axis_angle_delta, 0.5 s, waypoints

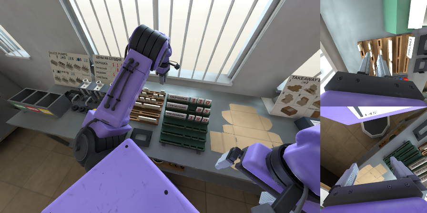R 257 -76 381, 0 0 -100, 0 100 0, 94. L 562 453 221, -1 0 -100, -98 -20 1, 22. Base. Head 43 51. Camera 105 52 694, 46 43 -78, 68 -73 0

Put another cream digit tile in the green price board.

right position: 0.0 0.0 0.0; rotation: -0.55 0.84 0.02 0.1
left position: 1.3 2.6 -14.3; rotation: 0.01 -0.01 1.00 19.1
